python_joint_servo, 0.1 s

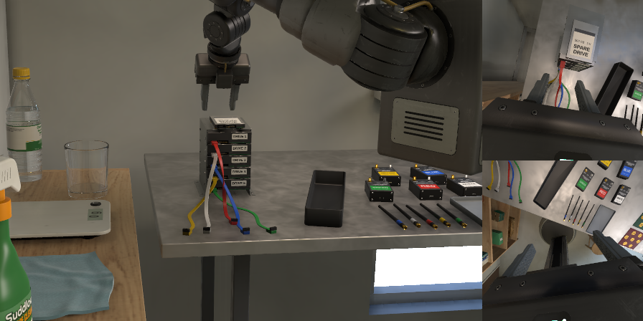R joints 156 24 -115 127 -55 49 -165, 353 -158 423, 0 0 -100, 0 -100 0, 110. L joints 113 12 -119 89 -45 2 136, 659 47 236, 41 -28 -87, -55 -83 0, 50. Torso joints 721. Camera -631 1198 548, 70 -67 -25, -68 -73 2
right.servo_j([2.718, 0.421, -2.015, 2.219, -0.953, 0.861, -2.872])
right.gripper.move(0.110)
left.servo_j([1.967, 0.214, -2.080, 1.545, -0.779, 0.032, 2.381])
left.gripper.move(0.050)
torso.move(0.721)

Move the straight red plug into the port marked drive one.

finish()
